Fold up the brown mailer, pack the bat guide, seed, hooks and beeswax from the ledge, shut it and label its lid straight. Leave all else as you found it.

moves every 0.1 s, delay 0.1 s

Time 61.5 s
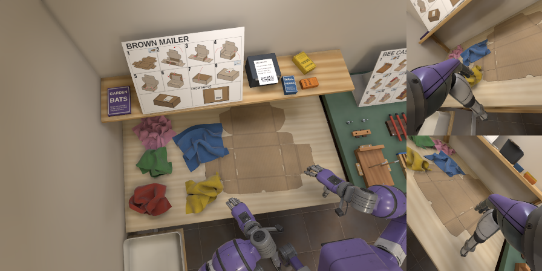C571 R623763282500600500449500586096t515488623i521606624m504606625r487607622e705744254 L543765252500600500551500414096t515512623i521394624m504394625r487393622e494727187

hold
R500498500 L500498500e500504501
R500492500e501492499 L500492500e502507503
R500485500e501484498 L500485500e503506504
R500478500e500480499 L501478500e504500503
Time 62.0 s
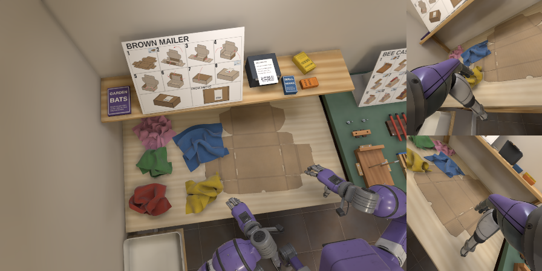C571 R623760283500600500449500586096t515488623i521606624m504606625r487607622e705743254 L543762252500600500551500414096t515512623i521394624m504394625r487393622e494729187

R500473499e497481501 L501474499e505496504
R500471500501500500500e496482503 L500472500e506493503
R500474500e497482502 L499474500e505491503
R500479500e498483500 L500479500501500501500e504491502
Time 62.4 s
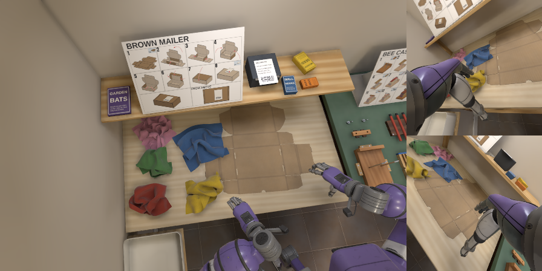C571 R623749282500600501449499586096t515488623i521606624m504606625r487607622e704735255 L543750252500600500551500414096t515512623i521394624m504394625r487393622e497727189

R500481500e499483499 L500481500e504491501
R500480500e499481499 L500480500500500500500e505489501
R500478500e499480500 L500478500e505489502
R500479500e499481500 L500479501e505490502
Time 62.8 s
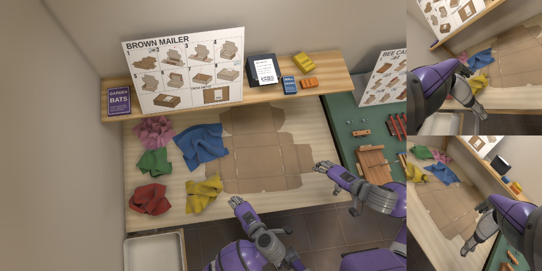C571 R623741282500600501449499586096t515488623i521606624m504606625r487607622e703727255 L543743252500600501551501414096t515512623i521394624m504394625r487393622e499723189

R500480500e499481500 L500480501e506492502
R499483501e500481498 L500483500e506494501
R499488501499500500500e503481496 L500489500e507498500
Le506505501
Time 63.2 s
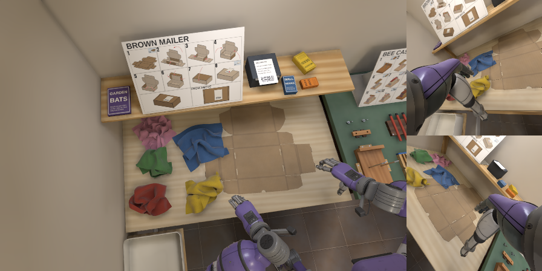C571 R623732283500600501449499586096t515488623i521606624m504606625r487607622e703719255 L543733252500600500551500414096t515512623i521394624m504394625r487393622e501719190

L500500500499500500500
hold
hold
hold
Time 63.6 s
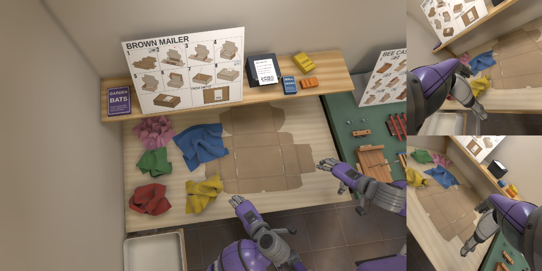C571 R623731283500600500449500586096t515488623i521606624m504606625r487607622e703716254 L543733252500600499551500414096t515512623i521394624m504394625r487393622e503721190

hold
B502499492
B506498478
B511496461
B515495447
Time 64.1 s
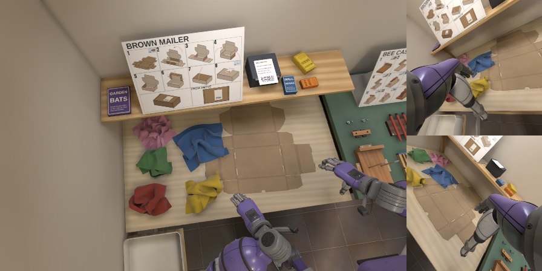C571 R626731283500600500451500587096t515488623i521606624m504606625r487607622e706716253 L545733255500600500549500413096t515512623i521394624m504394625r487393622e503721195

B518494436
B519493432
B520492431
B519493434
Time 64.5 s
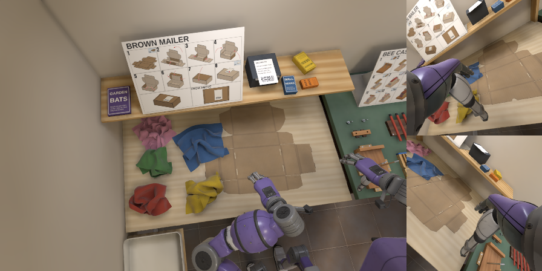C571 R644731287500600500465500594096t515488623i521606624m504606625r487607622e720716243 L559733271500600500535500406096t515512623i521394624m504394625r487393622e510721222

B516494442
B512496456
B508497472
B503499487
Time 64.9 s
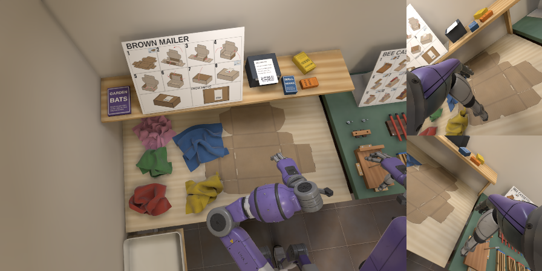C571 R668731288500600500484500599096t515488623i521606624m504606625r487607622e732716232 L582733289500600499516499401096t515512623i521394624m504394625r487393622e522721246

hold
hold
hold
hold
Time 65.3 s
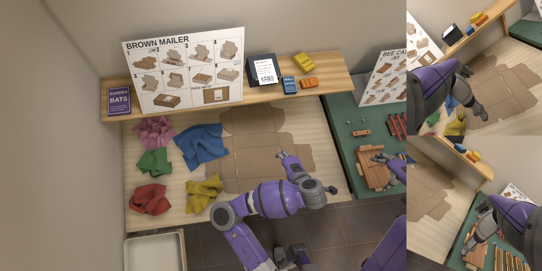C571 R670731287500600500486500599096t515488623i521606624m504606625r487607622e733716230 L584733290500600500514500401096t515512623i521394624m504394625r487393622e524721249

hold
hold
hold
Lm500501500
Li498500500m500515500r500508501
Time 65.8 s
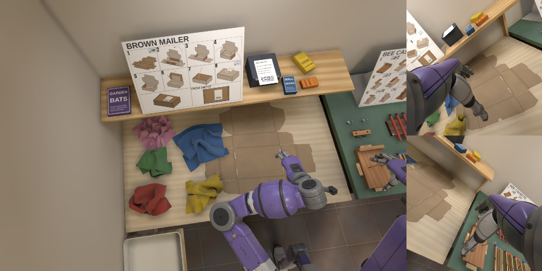C571 R671731287500600500486500599096t515488623i521606624m504606625r487607622e733716230 L585733290500600500514500401096t515512623i521394624m504394625r487393622e524721249

Li496500500m500547485r500538496
Li495500500m501555465r502563471
Lm502542453r502554450
Li498500500m502518464r503528454
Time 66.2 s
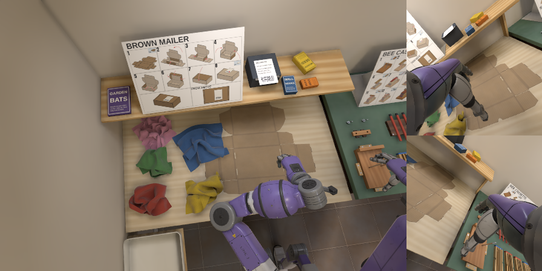C571 R671731288500600500486500599096t515488623i521606624m504606625r487607622e733716230 L585733291500600500514500401081t515512623i517394624m504439611r487433616e524721249

Lr501505473
hold
Lr500499495
Rm500499500
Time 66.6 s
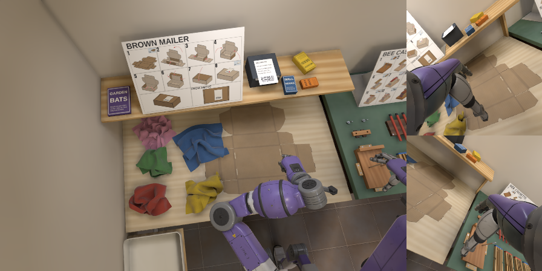C571 R671731288500600500486500599096t515488623i521606624m504606625r487607622e733716230 L585733291500600500514500401072t515512623i515395624m506457575r490460568e524721249

Ri498500500m500485500r500492501
Ri496500500m500453485r500462496
Ri495500500m501445465r502437471
Rm502458453r502446450
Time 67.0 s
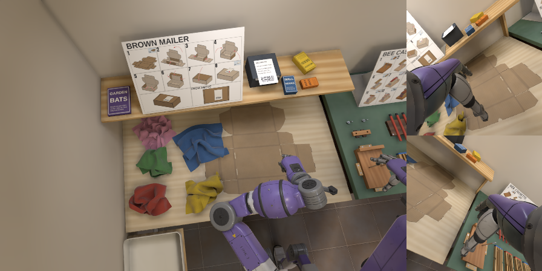C571 R671731288500600500486500599086t515488623i518605624m504573619r487581621e733716230 L585733291500600500514500401072t515512623i515394624m506457575r490460566e524721249

Ri498500500m502482464r503472454
Rr501495473
hold
Rr500501495
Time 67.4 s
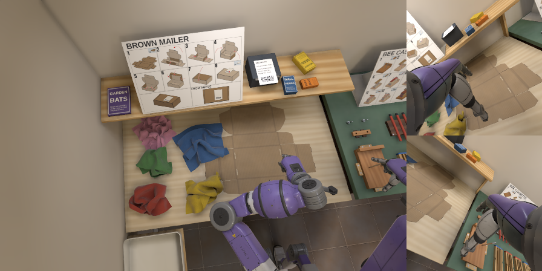C571 R671731288500600500486500599071t515488623i516605624m506544575r490539569e733716230 L585733291500600500514500401072t515512623i515394624m506457575r490460566e524721249

hold
R498502500499501502500
R494504500498502505500
R490506501496503509500
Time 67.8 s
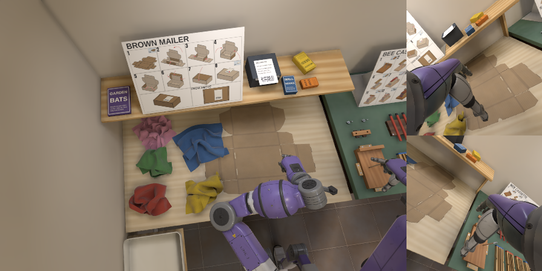C571 R670732287498600499487501599071t515488623i516605624m506543575r490540566e733716230 L585733291500600500514500401072t515512623i515394624m506457575r490460566e524721249

R487508501495504513500e502501496
R484511500493506516500e503499494
R481512500491508519500e502500495
R477512500488510524500e502502494
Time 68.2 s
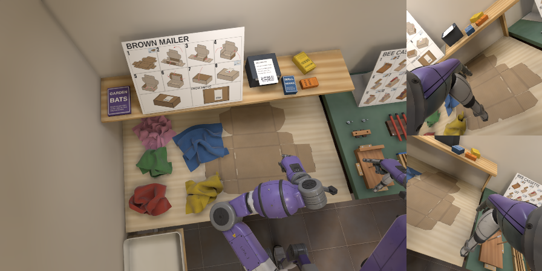C571 R664735287481598492492506600071t515488623i515606624m506543575r490540566e734717229 L585733291500600500514500401072t515512623i515394624m506457575r490460566e524721249

R475512501486513527500e502503494
R475510502483516530500e502503493
R476509504480520533500e502502492
R478507507476524535500e503502491
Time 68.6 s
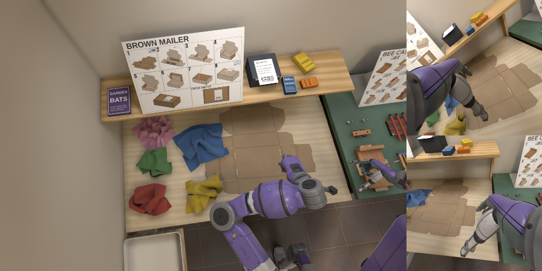C571 R651739287439576479506531595071t515488623i515606624m506543575r490540566e734719227 L585733291500600500514500401072t515512623i515394624m506457575r490460566e524721249

R481505511473526537500e503503491
R482499515472527540500e502505492
R478485518472525545500e499510497
R473463520474521552500e495518503
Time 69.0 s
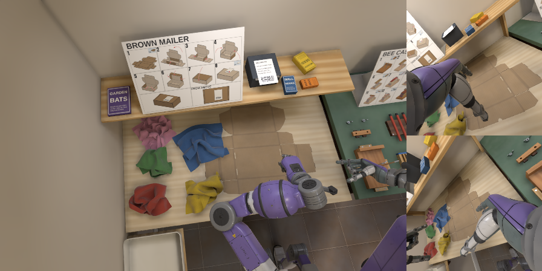C571 R641738293403523490509571570071t515488623i515606624m506543575r490540566e735720224 L585733291500600500514500401072t515512623i515394624m506457575r490460566e524721249

R474445524474518558500e490525509
R486441529473516559500e487528511
R501446537470517560500e484530512
R516459544465518561500e482531511
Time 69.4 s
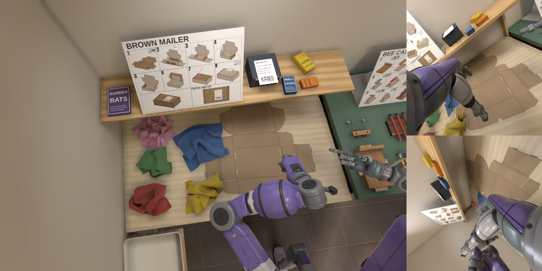C571 R633713305419446522457581541071t515488623i515606624m506543575r490540566e731730227 L585733291500600500514500401072t515512623i515394624m506457575r490460566e524721249

R526478548461517561500
R530502550457517559500
R526523546455515555500e476529513
R513534538456510549500e473527515
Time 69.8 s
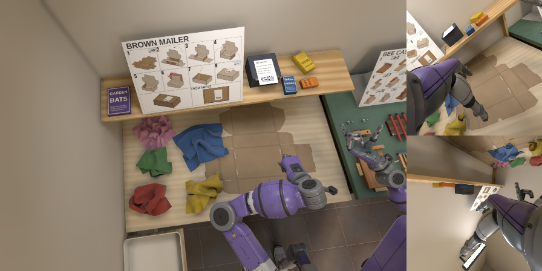C571 R647707328490436576409537520071t515488623i515606624m506543575r490540566e723742232 L585733291500600500514500401072t515512623i515394624m506457575r490460566e524721249

R493537528460504541500e471522519
R475535519462500535500e469516522
R461537511460496532500e467514524
R456534502462493527500e469509522
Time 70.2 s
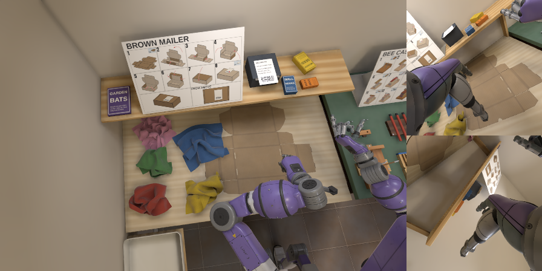C571 R643726340517495598402491517071t515488623i515606624m506543575r490540566e711752239 L585733291500600500514500401072t515512623i515394624m506457575r490460566e524721249

R462531499462494525500e474505520
R482523502462498525500e481499517
R505519508460503525500e486496515
R519518509462506519500e487497513
